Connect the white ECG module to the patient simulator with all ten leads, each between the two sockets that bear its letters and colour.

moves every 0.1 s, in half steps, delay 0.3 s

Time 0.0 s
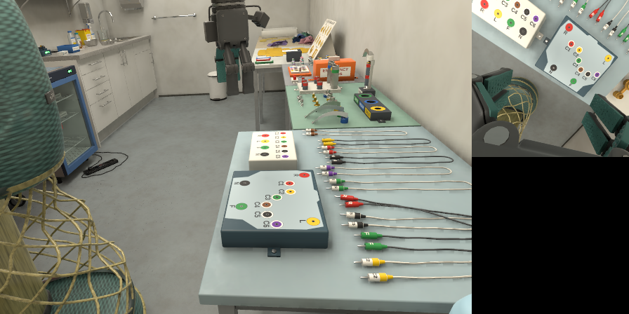C526 R497540415500600500520500402112e424430334

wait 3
Re505494502
hold
Re508486503
R498502501e511484504
Re512480505
Re512480505
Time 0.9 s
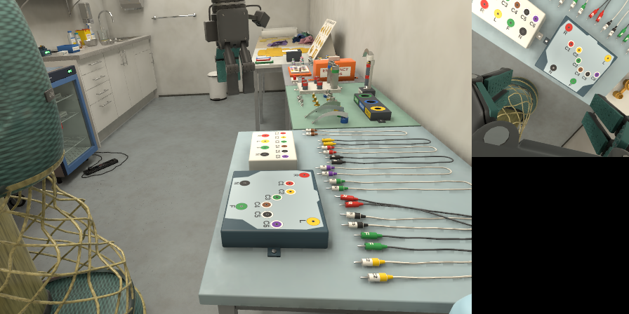C526 R497540415500600500520500402112e425428334

Re513478505
Re516476505
Re517474507
R501500502e517472507
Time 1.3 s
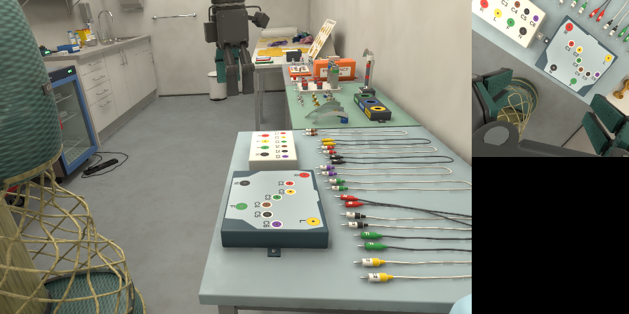C526 R497540415500600500520500402112e428424335

Re518472509
Re520472508
Re520470508
Re521470510
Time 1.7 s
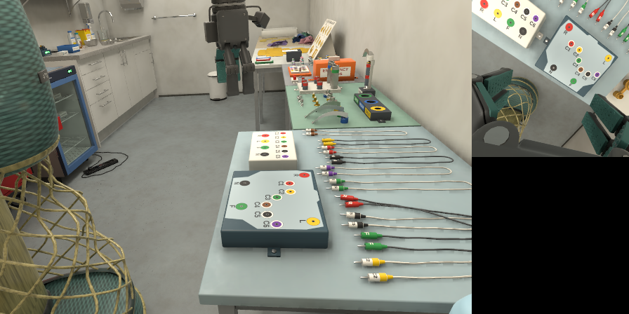C526 R497540415500600500520500402112e432418337

Re521470510
Re521470510
Re521470512
Re521472512
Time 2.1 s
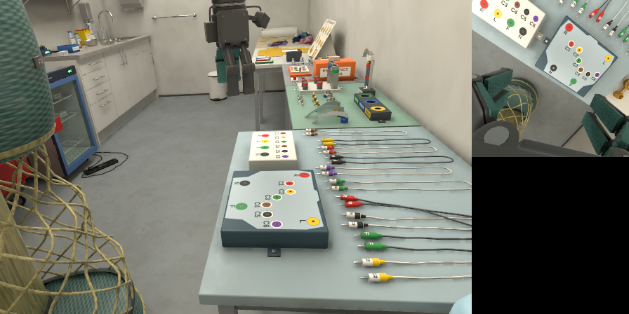C526 R497540415500600500520500402112e436411339

Re521472512
Re520472513
Re520474513
Re519476511
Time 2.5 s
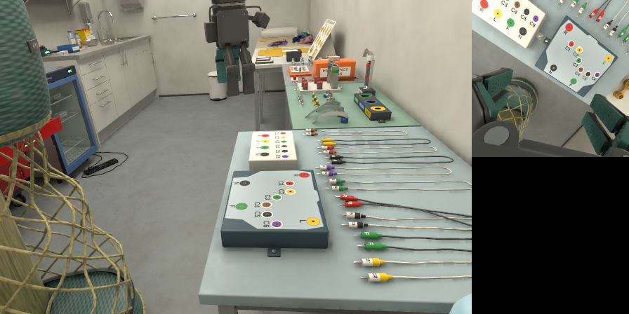C526 R497540415499600500520500402112e441405342

Re519476511
R500498500e520476513
Re517478512
Re516482510
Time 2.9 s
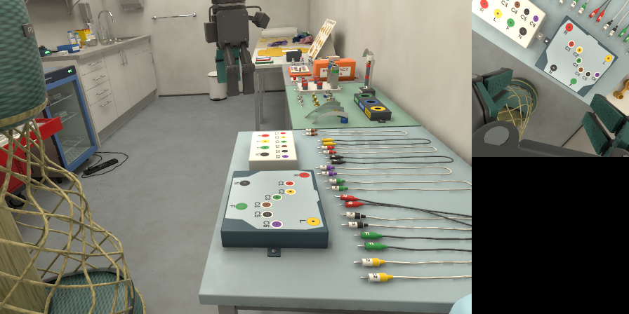C526 R497540415500600500520500402112e446399344

Re512486507
Re510488506
R498498501
Re504492504
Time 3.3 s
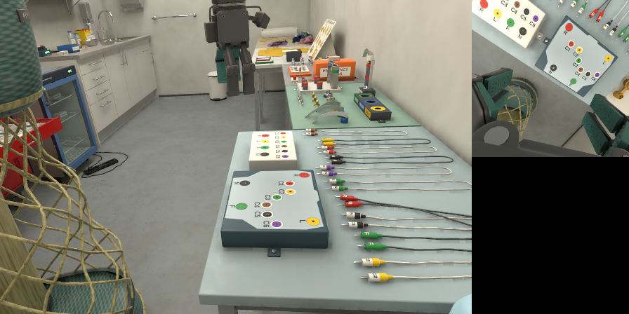C526 R497540415500600500520500402112e449395346

hold
hold
hold
hold
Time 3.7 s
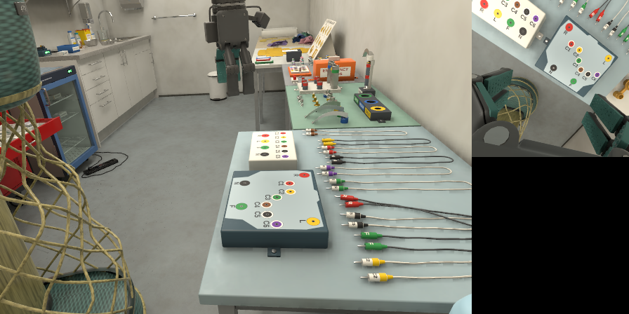C526 R497540415500600500520500402112e450394347

hold
B504500500
B513500499
B523500497
B533500496
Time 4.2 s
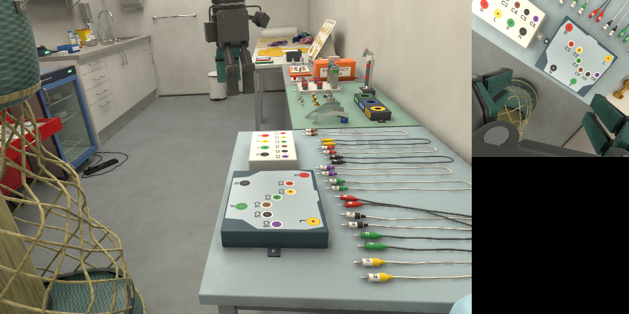C526 R497540415500600500520500402112e451394348

B541500495
R503500501 B549500494
B554500493
B558500493
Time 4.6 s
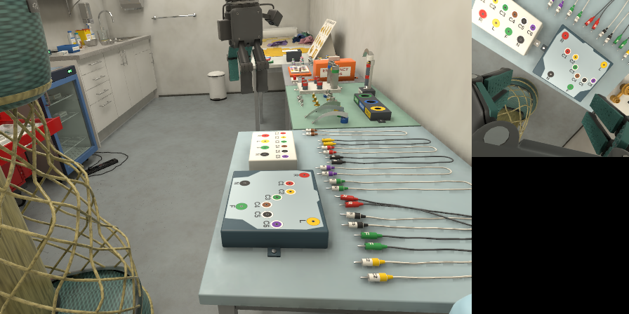C526 R508540416500600500520500402112e463394349

B560499493
B560499493
B557500495
B553500496
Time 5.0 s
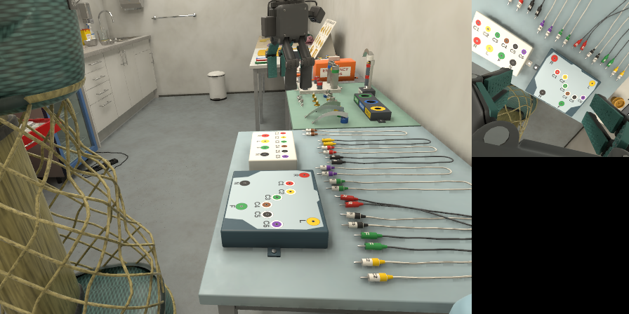C526 R531540417500600500518500402112e485394351

B547500494
B539500495
B530500497
B521500497
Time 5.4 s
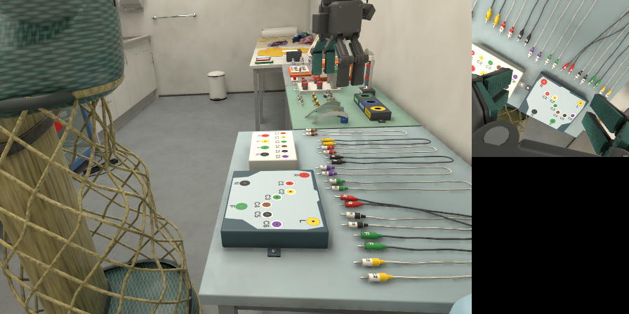C526 R555540418500600500516500401112e507394353

B511500498
hold
hold
hold
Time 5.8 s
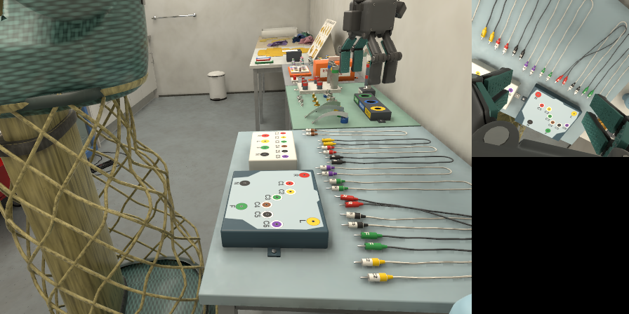C526 R566540418499600500515501401112e515394353

hold
hold
hold
hold
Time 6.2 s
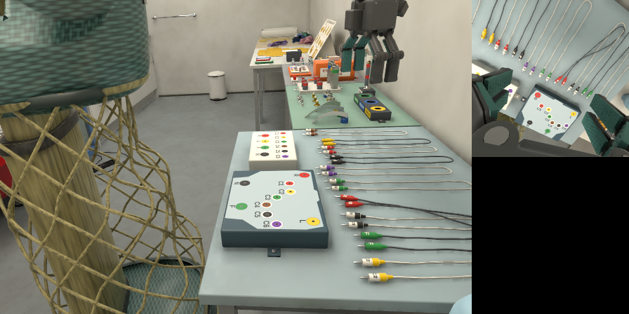C526 R566540418500600500515500401112e515394353

R496506502500502504460
R497514504499502512460
R499524503499504521460
R497532504498506528460
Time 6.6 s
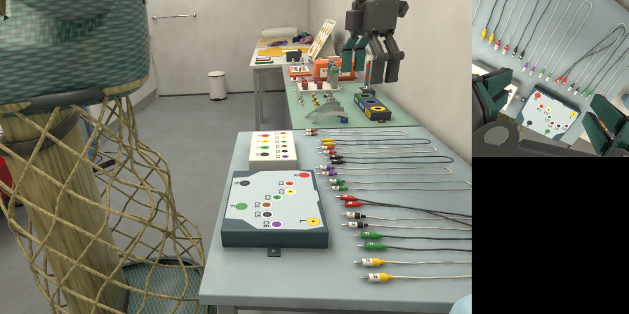C526 R566540418499600500515501401112e516394353

R494536505499506534460
R495538507498506537463e544570507
R495542507498508537500e545572514
R495544507497508535500e543570519
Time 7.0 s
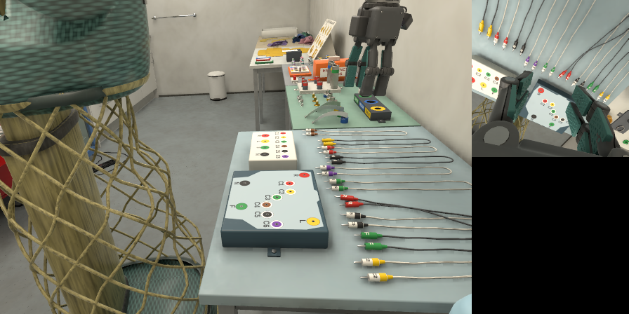C526 R565546419482598500511502401048e523405354

R496544506498508537500e543572524
R496544504498506537500e541576524
R496548504498506537500e540582527
R496554504497508535500e537584531
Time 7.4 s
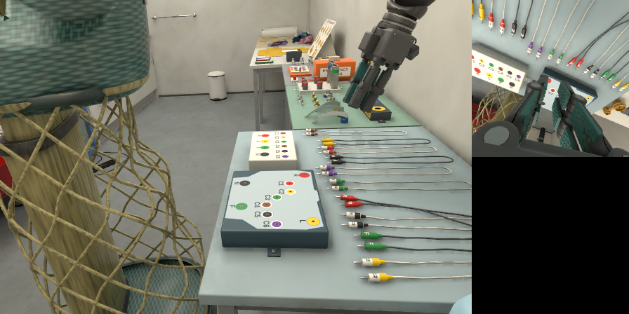C526 R564555420456590500505502400019e532420358

R498556505500508536500e536592532
R497560504500508536500e532596533
R497568504500508536500e529608537
R497572504502506535500
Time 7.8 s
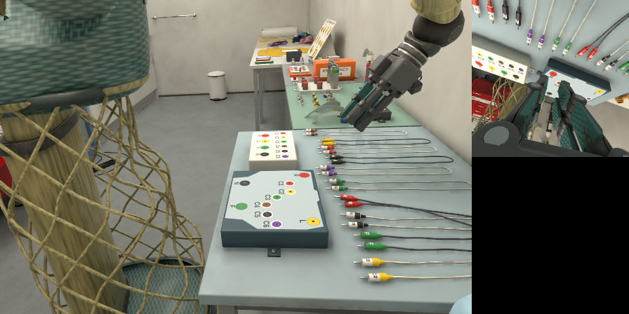C526 R563566420433574502499501400019e541439364

R497570504501506533500
R499566503501506529500
R497556504503506523500
R496542502502504517500
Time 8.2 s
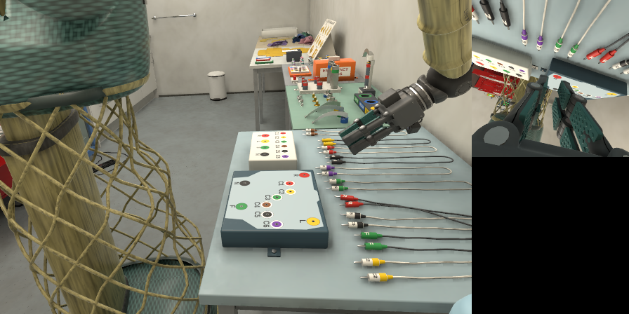C526 R563581421415553506493501400019e546463373

R498528501501502511500
R498516501501502506500
hold
hold
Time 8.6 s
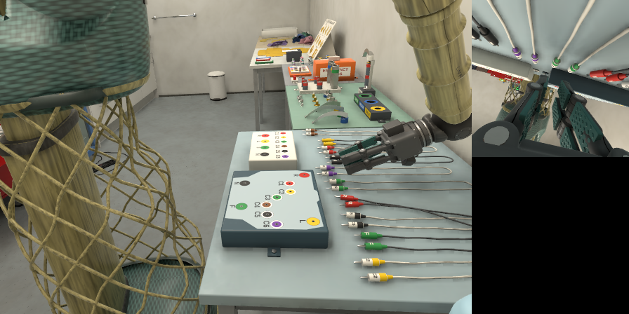C526 R563592421408538510489500401019e547479379

hold
R500500500
R498502501
R491508504498498501500
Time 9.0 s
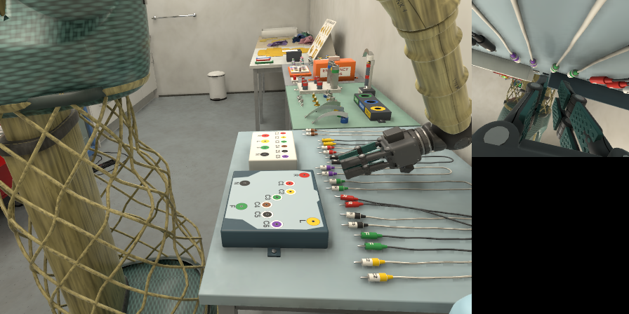C526 R563593421407536511489501401019e547480380

R481516507
R481524507e498518501
R487528504499498498500e496518502
R492520502
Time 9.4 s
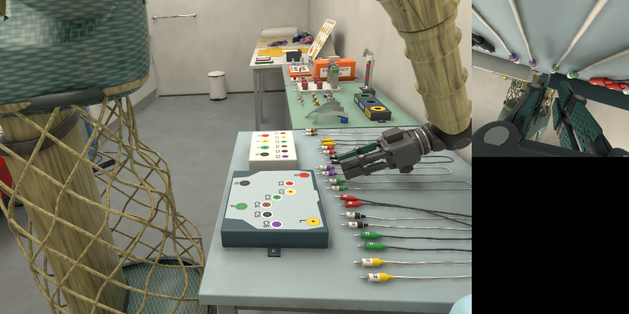C526 R561595422407536510490500401019e547481380

R496510502500500500500
hold
hold
R501502502500500500481
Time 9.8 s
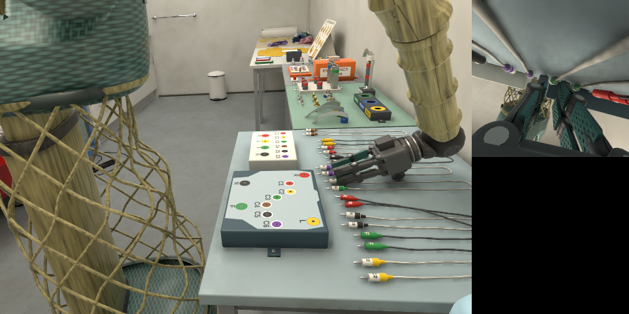C526 R559600422407536509490500400019e547485381

hold
hold
hold
R500492500
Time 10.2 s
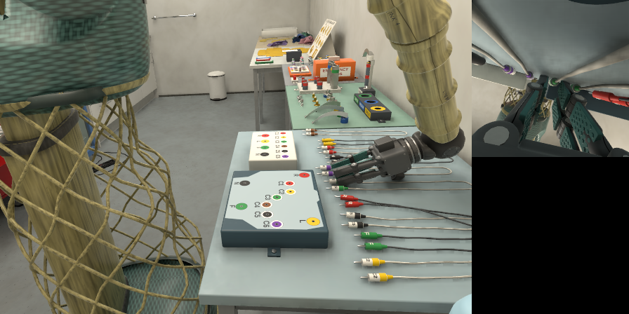C526 R559600422407535509490500400012e547485381

R500478500499500498500
R498456501498498492500
R494440501498496483500
R492428502496490478500
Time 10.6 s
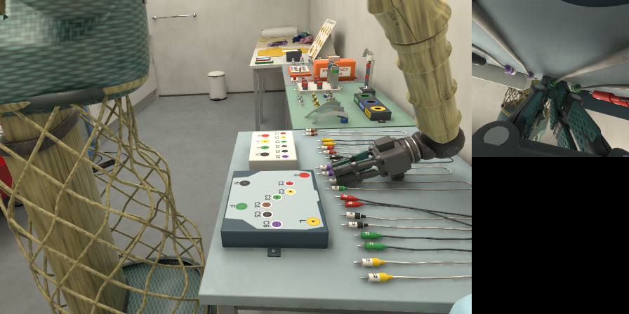C526 R559599422407536509490500400011e547483380

R492426502492484475500e497394479
R493426504492478475500
R493428504490476476500
R490428507489478474500
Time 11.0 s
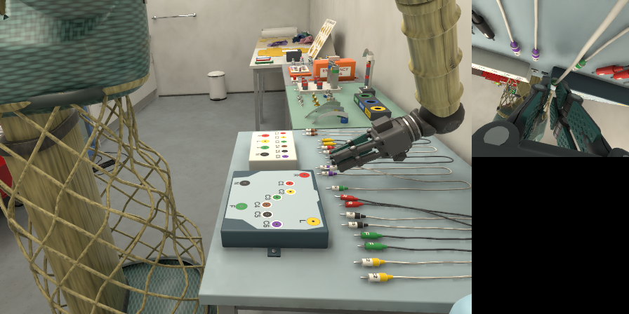C526 R558586423412548503496498400011e547461375

R487432511490478471500
R483440515492480470500e482400513
R480450519494482470500e479410512
R478460524497482470500
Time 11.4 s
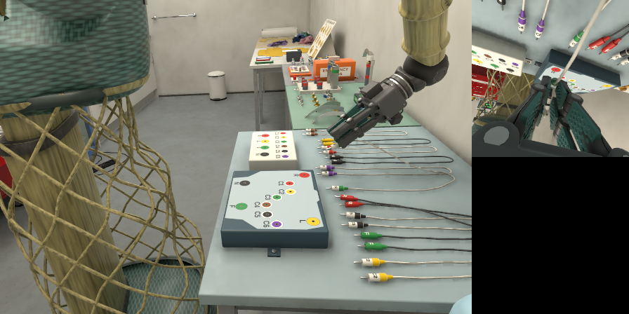C526 R556570424425564485511490401011e545438378

R477466529497480472500
R473476536499480471500
R468486540501480470500e483440542
R466494544504480471500e484446544
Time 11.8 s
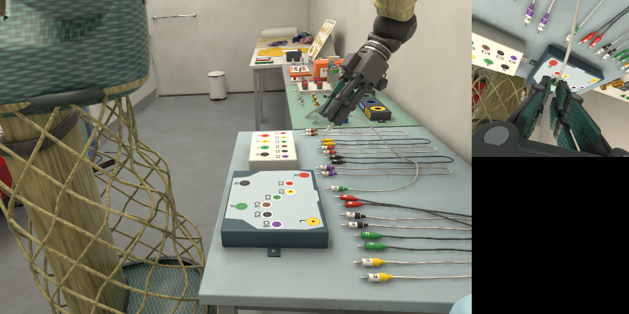C526 R551560428444579473522483404011e540419382

R466498548507482470500e483446551
R462500554509486469500e480446563
R458502561511488468500e478448578
R457504566514492469500e477450589
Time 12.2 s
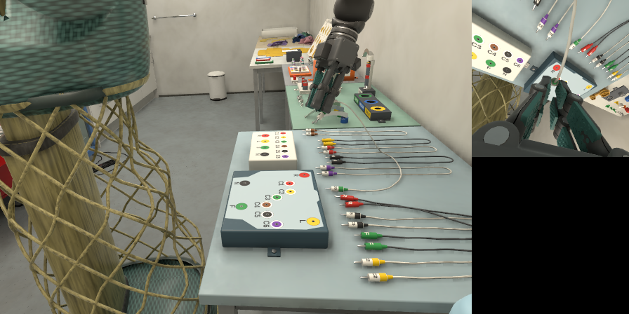C526 R545558437468589468533478408011e536406393

R453506572516500470500e472450605
R455510571517510471500e467458614
R461514566518518473500e464468616
R468520553518522478500e466480612
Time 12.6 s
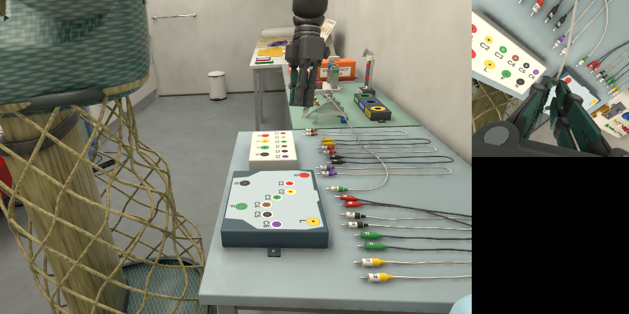C526 R536558451493596474534478409011e531395414

R475526539517522480500e480498586
R480532532515524481500e511528530
R484540526515524481500e544558476
R492548520516524479500
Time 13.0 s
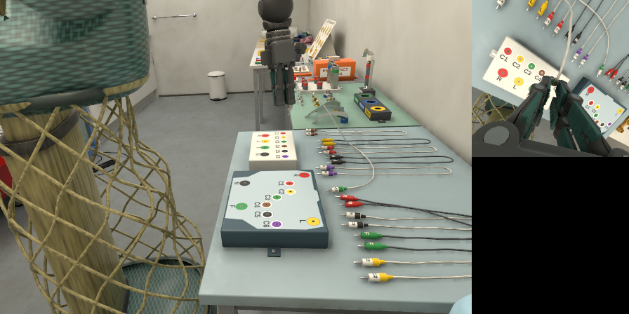C526 R527562465509599486518485403011e525391437

R495558513515522477500
R497560508513518476500
R498552505507512479500
R499540503503506483500e536582478
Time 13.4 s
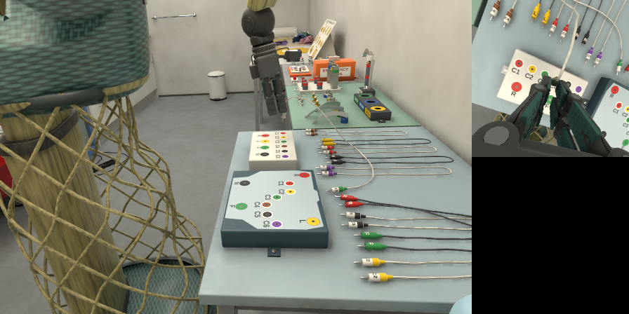C526 R524572470522597494499494400011e536407431

R500524500501502488500e525562474
R501514497e515538477
R501506497499500498500e507518488
hold
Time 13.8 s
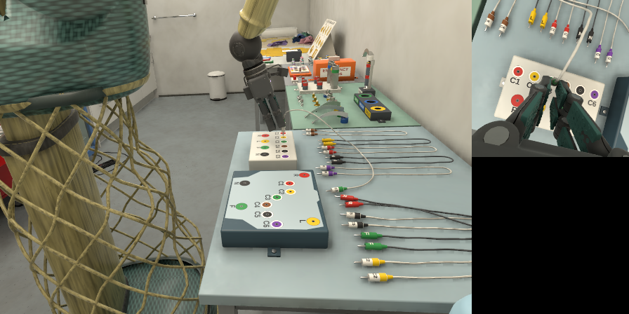C526 R524582471534594497491500400011e544425426

hold
hold
hold
hold
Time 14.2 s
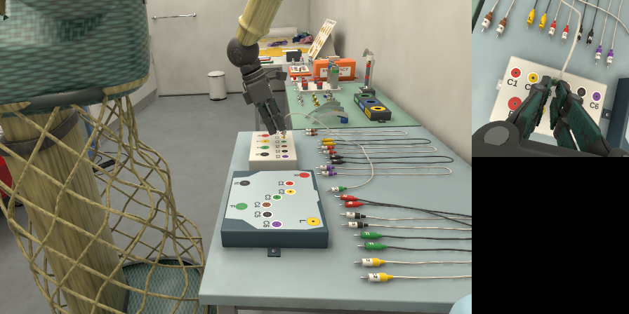C526 R524583471536593497491500400011e545427424

hold
hold
hold
hold
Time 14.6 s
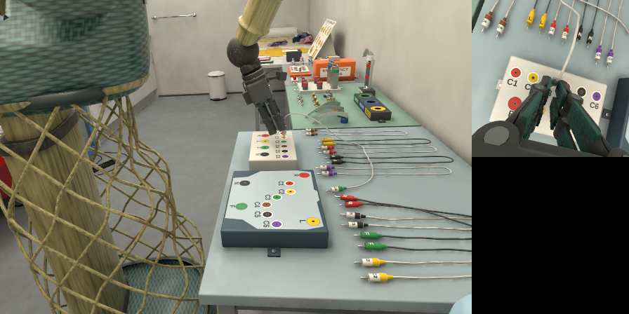C526 R524583471536593497491500400011e545427424

hold
hold
hold
hold
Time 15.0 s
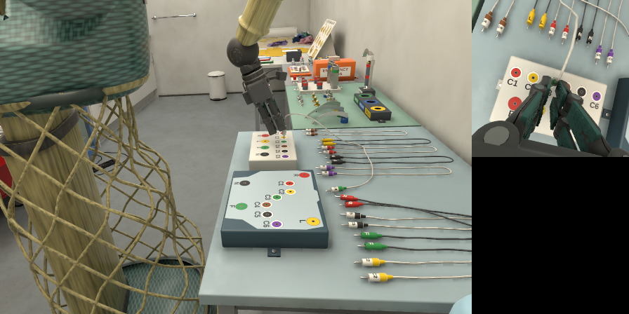C526 R524583471536593496491500400011e545427424

hold
hold
R499504503
R500508504
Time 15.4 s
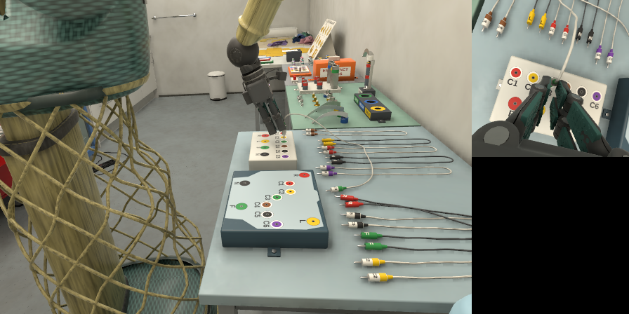C526 R524583471536593496491500400011e545427424

R499510503
R500510500
R500510500
R500510500
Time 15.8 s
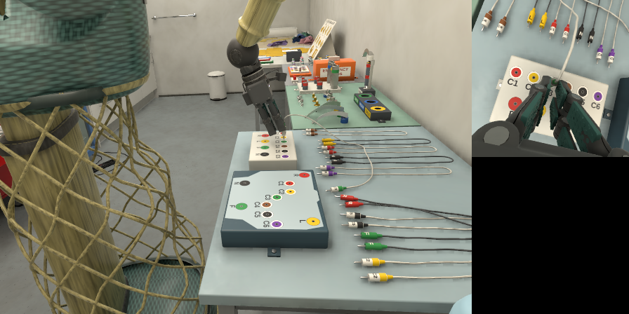C526 R524584471536593496491500400011e545429425

R500510500
R500510500e509522478
R500512500e511534468
R500514500503500501500e510532471
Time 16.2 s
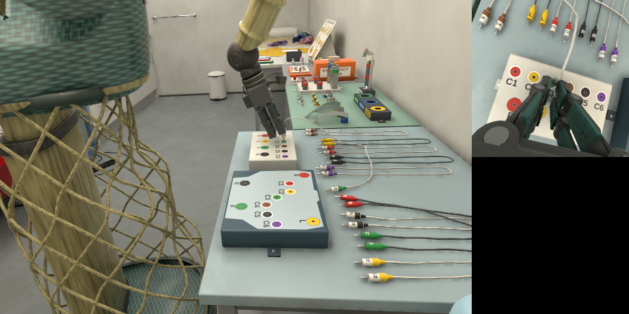C526 R524587471536593497491500400011e546431425

R500514500e507526479
R501516502
R501516502
R501518502
